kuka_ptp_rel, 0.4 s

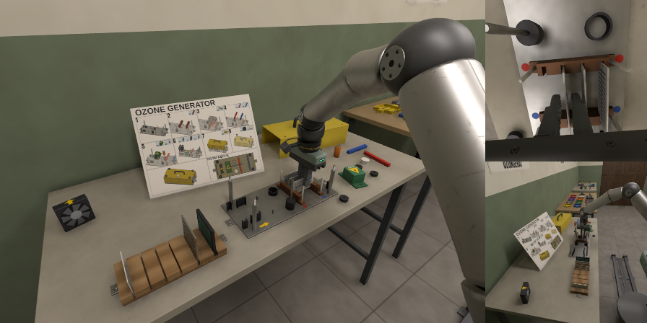R joints 23 42 -1 84 1 53 67, 587 -237 52, 0 0 -100, 100 -1 0, 13. Torso joints 474. Base. Camera 137 275 511, 73 -46 -51, -53 -84 -1

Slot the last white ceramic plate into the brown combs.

PTP_REL {A1 -0.36, A2 -2.82, A3 -0.15, A4 -1.15, A5 0.04, A6 4.00, A7 -0.25}
